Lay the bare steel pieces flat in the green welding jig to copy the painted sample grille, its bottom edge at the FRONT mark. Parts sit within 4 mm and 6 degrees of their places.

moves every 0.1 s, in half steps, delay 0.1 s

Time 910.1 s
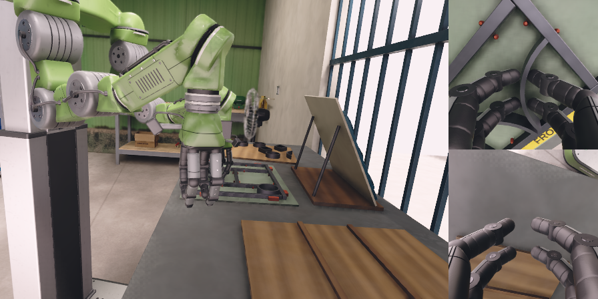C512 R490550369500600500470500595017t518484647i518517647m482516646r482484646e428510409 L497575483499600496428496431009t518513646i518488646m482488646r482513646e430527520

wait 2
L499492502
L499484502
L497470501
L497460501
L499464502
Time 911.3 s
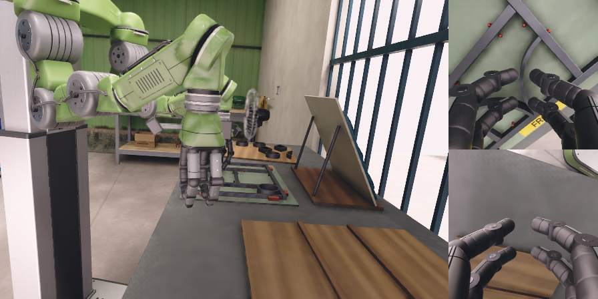C512 R490550369500600500470500595017t518484647i518517647m482516646r482484646e428510409 L497566483499600496428496431011t518514647i518487646m482486647r482514646e431522520

L495506504501494498500t500501500i500498500m500499500r500501500
L494514505504488498500
L492514504506488499500
L492514504506488499500m500499500
L495516504
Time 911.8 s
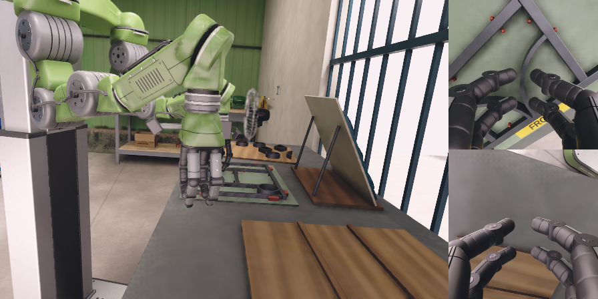C512 R490550369500600500470500595017t518484647i518517647m482516646r482484646e428510409 L496568483500600499433499426014t518515647i518485646m482486647r482514646e430523520

L498518503
L499520502
L499518502t500497500i500503500m500503500r500498500
L499512502t500495500i500505500m500505500r500496500
Lm500505500r500496500
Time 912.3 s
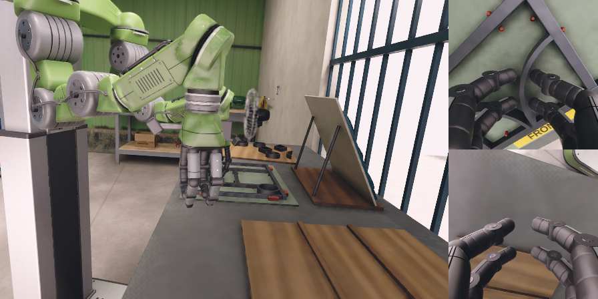C512 R490550369500600500470500595017t518484647i518517647m482516646r482484646e428510409 L496574484500600500435500424012t518513647i518486647m482486647r482514646e429525520

Lt500495500i500505500m500505500r500496500
Lt500499500i500505500m500505500r500496500
Lt500501500i500505500m500505500r500496500
Lt500499500i500501500m500502500r500499500
L499498502t500485493i500519490m500519490r500482491
L499486502t500472484i500535476m500536475r500465476
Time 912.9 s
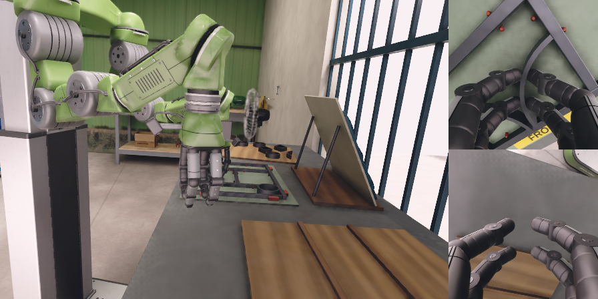C512 R490550369500600500470500595017t518484647i518517647m482516646r482484646e428510409 L496574484500600500435500424004t518511647i518491647m482491648r482510647e429526520

L502470501500502500500t500465476i500545462m500545461r500455463
L506460499t500467477i500544463m500544463
L507460500500502500500r500457466
L504482501
L500506500
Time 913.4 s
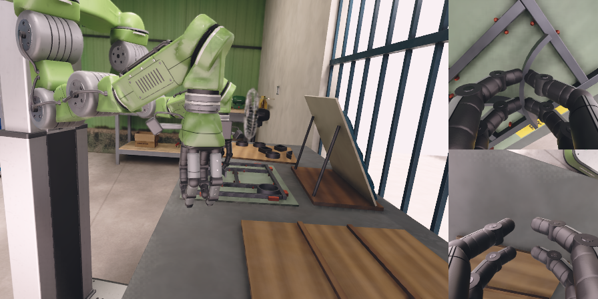C512 R490550369500600500470500595017t518484647i518517647m482516646r482484646e428510409 L497567483500600500434500425000t518507646i518493646m482493646r482508645e431522519

hold
L498502503
hold
hold
L497498505498498499500
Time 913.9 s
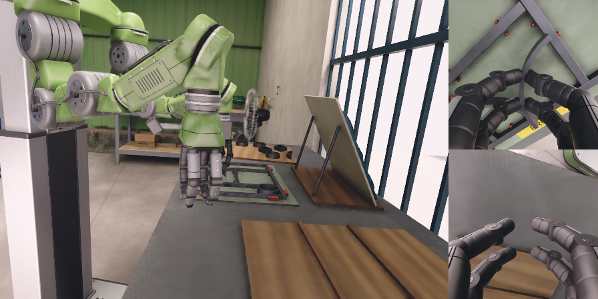C512 R490550369500600500470500595017t518484647i518517647m482516646r482484646e428510409 L498568483500600500434500425000t518507646i518493646m482493646r482508645e431522519

L494498505497494498500
Re503498499 L494498505497492498500e494514505
L494498505497494498500
L495504504
L499508502
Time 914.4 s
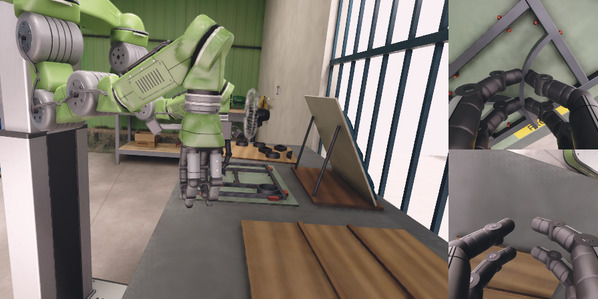C512 R490550369500600500470499595017t518484647i518517647m482516646r482484646e428510409 L497568484502600498437500422000t518507646i518493646m482493646r482508645e429525520

L499512502
L499514502
L498514503
L496514502
L493512500500506500500
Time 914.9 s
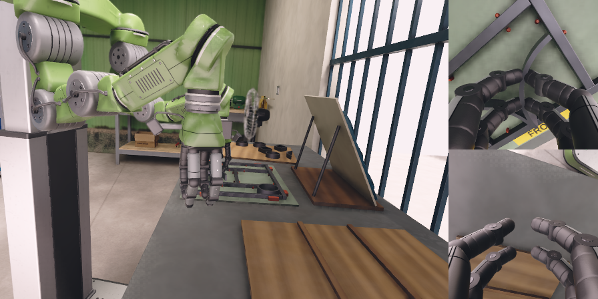C512 R490550369500600500470500595017t518484647i518517647m482516646r482484646e428510409 L497572484502600498438499422000t518507646i518493646m482493646r482508645e429526520

L491510499500512500500
L493506500
L496504499500504500500t501475484i500536475m500535475r500465476
Lt500491496i500514494m500514494r500487494
L499500502t500501500i500500501m500500501r500500501
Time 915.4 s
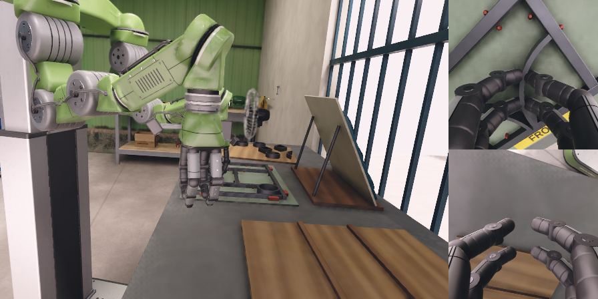C512 R490550369500600500470500595017t518484647i518517647m482516646r482484646e428510409 L495575484501600498433499426000t518507646i518493646m482493646r482508645e428528521

Lt500501500i500499500m500499500r500501500
Lt500501499i500498499m500499499r500501499
Lt500501499i500498499m500498499r500501499e503522499
Lt500502499i500498499m500498499r500502499e503522499
Lt500502500i500498500m500498500r500502500
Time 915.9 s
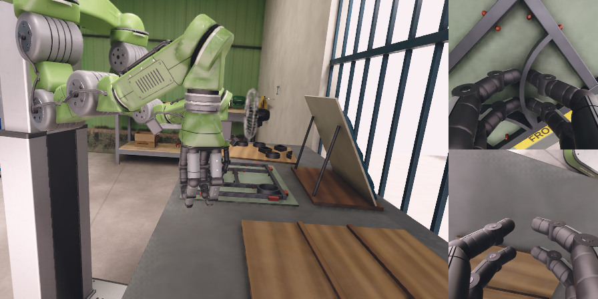C512 R490550369500600500470500595017t518484647i518517647m482516646r482484646e428510409 L495575484501600498433499426004t518510646i518490646m482491646r482511646e428529521

hold
L498496503m500498500
L498486503t500501501i500498501m500498501
L498474506t500502501m500498501r500501501
L504458522
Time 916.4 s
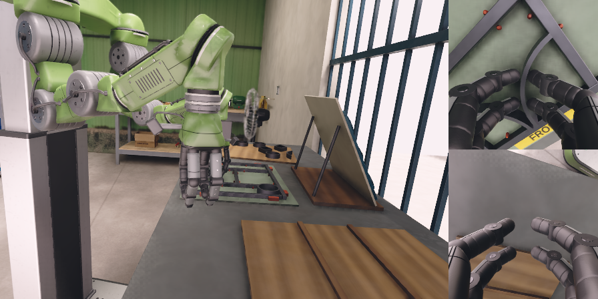C512 R490550369500600500470500595017t518484647i518517647m482516646r482484646e428510409 L495574484501600498433499426008t518512646i518488646m482488646r482513645e428529521

L508450545t501503500i500496500m500496500r500503501
L516466579t501505500i500495500m500495500r500504500
L523486608r500504500
L525498622500498500500
L524500626
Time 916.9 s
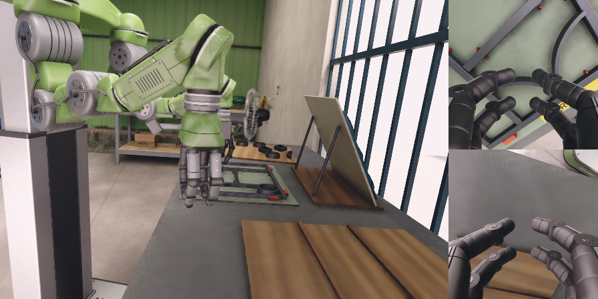C512 R490550369500600500470499595017t518484647i518517647m482516646r482484646e428510409 L499565500501600497433499426018t519517647i518483647m482483647r482516646e428525525

L522500627503498499500
L520498626
L517498626503498499500
L514500627
L512500627
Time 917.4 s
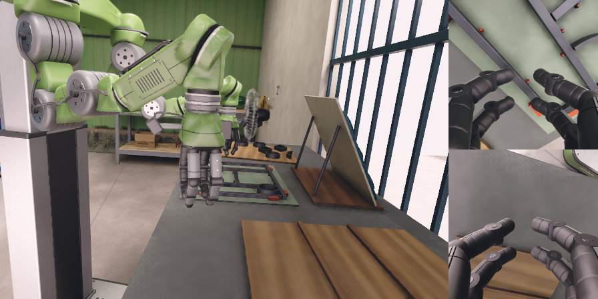C512 R490550369500600500470500595017t518484647i518517647m482516646r482484646e428510409 L506565534501600497434499425020t519518647i518482647m482482647r482518646e431525533

L509500628503498499500
L506500628
L503498626503498499500
L500498626
L497498627504498501500e527486553
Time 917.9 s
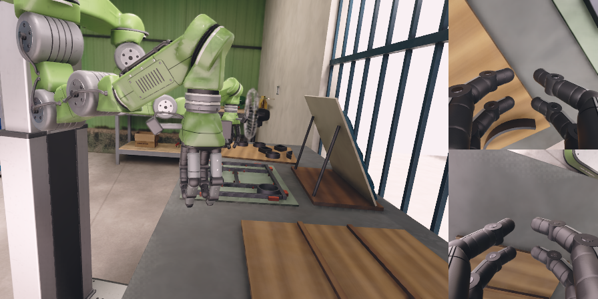C512 R490550370500600500470500595017t518484647i518517647m482516646r482484646e428510409 L508565569501600497435499424020t519518647i518482647m482482647r482518646e439524544

L494498628e526484557
L492500628
L490500627
L490498627504498498500
L489500614
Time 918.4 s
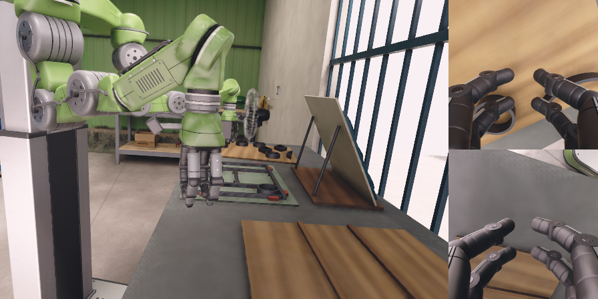C512 R490550370500600500470500595017t518484647i518517647m482516646r482484646e428510409 L507565604500600498436499423020t519518647i518482647m482482647r482518646e446520561

L489504597
L493510563
L497512529
L499508509503498499500
hold
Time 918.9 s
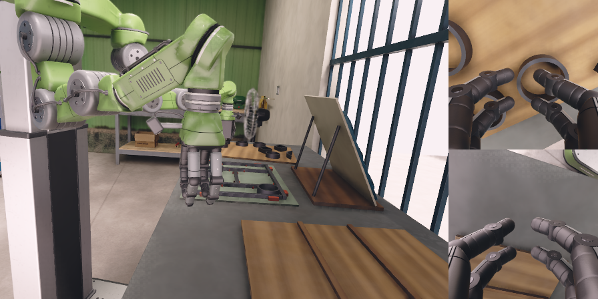C512 R490550370500600500470500595017t518484647i518517647m482516646r482484646e428510409 L505568626500600499437499422020t519518647i518482647m482482647r482518646e450518574

hold
hold
hold
hold
Le500512500
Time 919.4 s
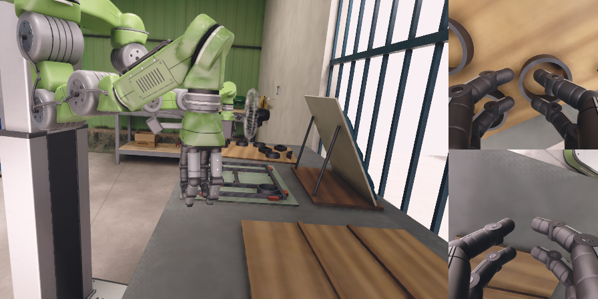C512 R490550370500600500470500595017t518484647i518517647m482516646r482484646e428510409 L505568627500600500438500422020t519518647i518482647m482482647r482518646e450518574

L498498496
L498498496
hold
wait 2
L497504498
L495512497
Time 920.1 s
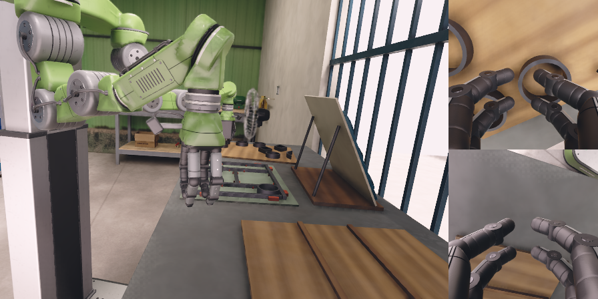C512 R490550370500600500470500595017t518484647i518517647m482516646r482484646e428510409 L505568626501600500437500422020t519518647i518482647m482482647r482518646e450519574

L496518499
L497520501t500497500i500503500m500503500r500498500
L498514499t500495500i500505500m500505500r500496500
L497506498m500505500r500496500
Lt500495500i500505500m500505500r500496500
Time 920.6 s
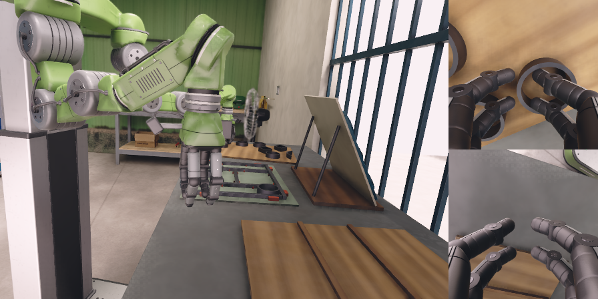C512 R490550370500600500470500595017t518484647i518517647m482516646r482484646e428510409 L505573626500600500438500422016t519516647i518484647m482484647r482516646e450521574

Lt499500500i500505500m500505500r500495500
Lt500501500i500505500m500505500
Li500505500m500506500r500495500
Lt500493497i500509496m500509496r500492496
Lt500479490i500527484m500527484r500473485
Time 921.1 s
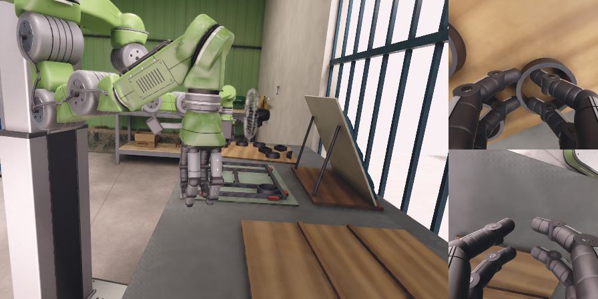C512 R490550370500600500470500595017t518484647i518517647m482516646r482484646e428510409 L505573626501600500438500422009t519515647i518490647m482490648r482512647e449521574

Lt500468481i500540469m500541468r500459469
Lt500474485i500536475m500537474r500463475
Lt501478488i500532479m500533478r500467479
L497496498i500531480
hold
hold
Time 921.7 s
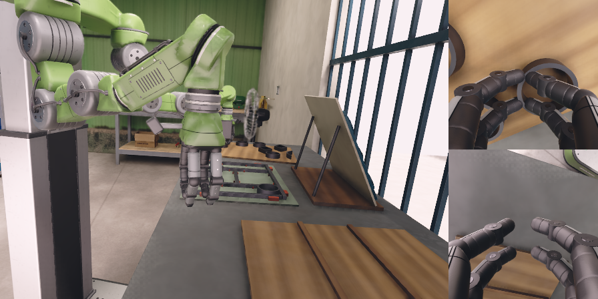C512 R490550370500600500470500595017t518484647i518517647m482516646r482484646e428510409 L505573626501600500438500422000t517509645i518493645m482493645r482510645e449522573

L498484499
L499470494
L498458474500498500500
L498452450499496502500t502478487i499533478m499534476r499464476
L500466420499494502500t502474485i499536474m499538472r499461472
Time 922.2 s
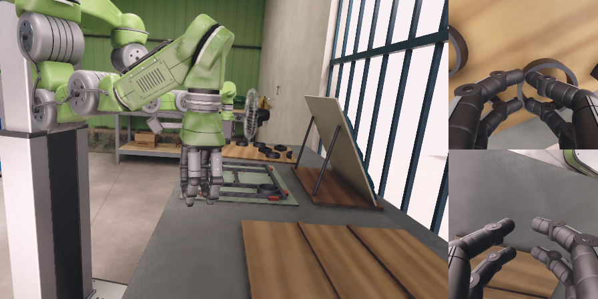C512 R490550370500600500470500595017t518484647i518517647m482516646r482484646e428510409 L505567623501600500438500421000t517509645i518493645m482493645r482510645e449519572

L501486389499492502500t502472482i499540469m499541468r499458468
L500496374496490502500t502470480i499541467m499543465r499456465
L501498369496490502500m499543465r499456465e473506433
L499500371496490502500i499541467e476510437
L501500372496490502500e478510444
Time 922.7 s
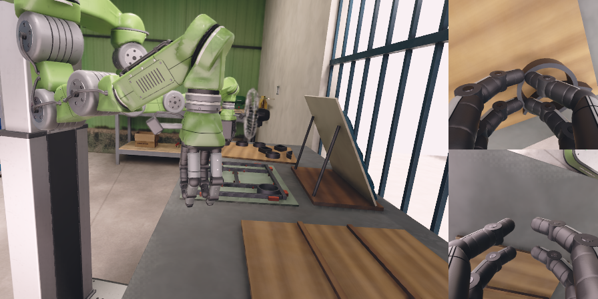C512 R490550370500600500470500595017t518484647i518517647m482516646r482484646e428510409 L506564591500600500445500417000t517509645i518494645m482493645r482509645e442520555

L501500372496490502500e480512448
L502500370496490502500e480512452
Re503498499 L502498370496490502500e486514456
Re503496499 L502498370494490501500e490512462
L501500372494490501500e491504464
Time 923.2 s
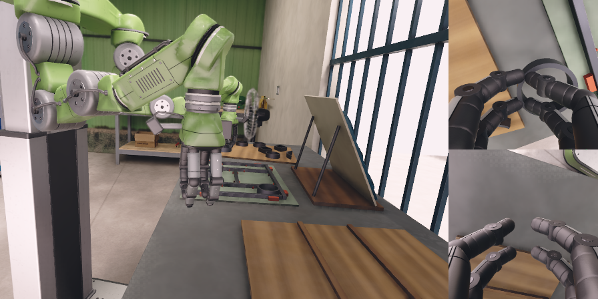C512 R490550370500600500470500595017t518484647i518517647m482516646r482484646e428510409 L506564556500600498453498412000t517509645i518494645m482493645r482509645e436524540

L501498372496490502500
L501500372496490502500t503471481i499541467m499543465r499456465
L499500371496488502500i499541467m499543465r499456465
L499498371496488502500i499541467m499543465r499456465
L503498373496490502500i499541467m499543465r499457466
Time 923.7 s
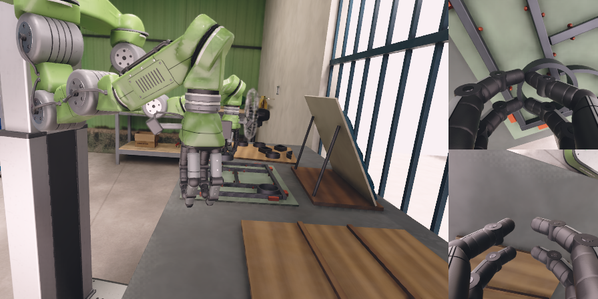C512 R490550370500600500470500595017t518484647i518517647m482516646r482484646e428510410 L507564524499600496461496408000t517509645i518493645m482493645r482509645e434523531

L502504387496492499500i498541467m498543465r498457466
L500508408496494499500i498541467m498543466r498457466
L498512443497496501500i498541467m498543466r498457466
L497516476i498541467m498543466r498457466
L497510493i498541467m498542466r498457466
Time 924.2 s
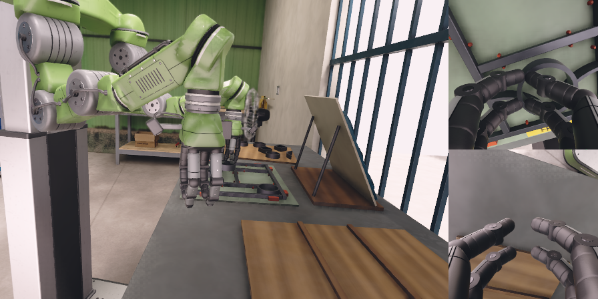C512 R490550369500600500470500595017t518484647i518517647m482516646r482484646e428510410 L507566497498600495468495405000t517509645i518493645m482493645r482509645e437522523

Li498541467m498542466r498457466
Li498541467m498542466r498457466
L499498502498500499500i498541467m498542466r498457466
Li498541467m498542466r498457466
Li498541467m498542466r498457466
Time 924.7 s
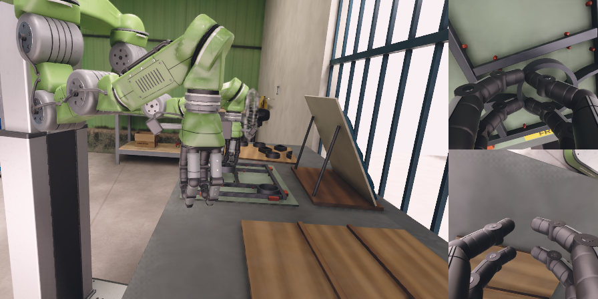C512 R490550369500600500470500595017t518484647i518517647m482516646r482484646e428510410 L507567496498600494468494405000t517509645i518493645m482493645r482509645e437523523

Li498541468m498542466r498457466
Li498541468m498542466r498457466
L498500503t503471481i498541468m498542466r498457466
L498500506i498541468m498542466r498457466
Li498541468m498542466r498457466
Li498541468m498542466r498457466
L497498501i498541468m498542466r498457466
Li498541468m498542466r498457466
Li497541468m497542466r498457466
L496496499504498498500i497541468m497542466r497457466
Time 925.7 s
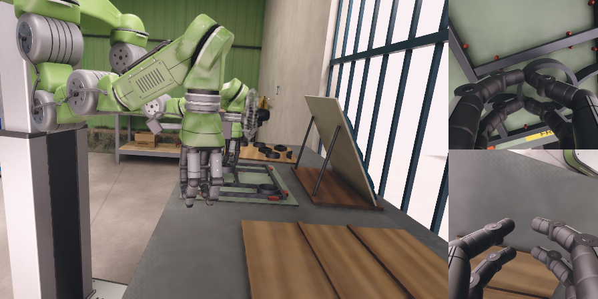C512 R490550369500600500470500595017t518484647i518517647m482516646r482484646e428510410 L507568497498600494468494405000t517509645i518493645m482493645r482509645e436523523

L494496498505498496500i497541468m497542466r497457466
L496502499i497541468m497542466r497457466
L499506502i497541468m497542466r497457466
L499508502i497541468m497542466r497457466
L497508501t504471481i497541468m497542466r497457466
